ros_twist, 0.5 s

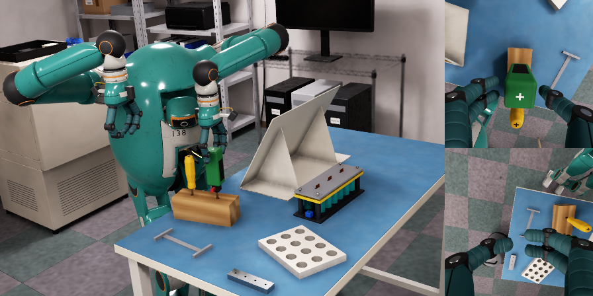R 402 -332 332, 0 0 -100, -51 86 0, 14, tips 0 -16 129, 12 15 131, -12 15 131. L 410 -79 213, -1 0 -100, 52 -85 -1, 58, tips 0 38 146, 12 -37 147, -12 -37 147. Base. Camera 1697 -846 793, -79 49 -35, 55 83 -8

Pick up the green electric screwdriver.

right_twist: {linear: {x: 0.000, y: 0.000, z: 0.000}, angular: {x: 0.00, y: 0.00, z: 0.00}}
right_gripper: {position: 0.014}
right_thumb: {thumb_x: 0.000, thumb_y: 0.000, thumb_z: 0.000}
right_index: {index_x: 0.000, index_y: 0.000, index_z: 0.000}
right_middle: {middle_x: 0.000, middle_y: 0.000, middle_z: 0.000}
left_twist: {linear: {x: 0.000, y: 0.000, z: -0.121}, angular: {x: 0.00, y: 0.00, z: 0.00}}
left_gripper: {position: 0.058}
left_thumb: {thumb_x: 0.000, thumb_y: 0.000, thumb_z: 0.000}
left_index: {index_x: 0.000, index_y: 0.000, index_z: 0.000}
left_middle: {middle_x: 0.000, middle_y: 0.000, middle_z: 0.000}
cmd_vel: {linear: {x: 0.000, y: 0.000}, angular: {z: 0.000}}
